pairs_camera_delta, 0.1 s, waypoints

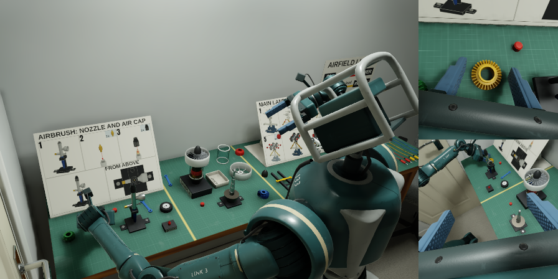R 212 -57 1081, -85 52 12, -18 -49 85, 110. L -377 275 1166, -20 24 95, 97 -5 22, 63. Base. Camera 885, 7 -86 -51

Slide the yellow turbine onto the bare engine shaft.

R: position x=+0 y=+0 z=+0 | L: position x=-1 y=+9 z=+5 rotation rx=+0.4 ry=-0.2 rz=-0.3 | base forward=+0 left=+0 turn_left=+0.0
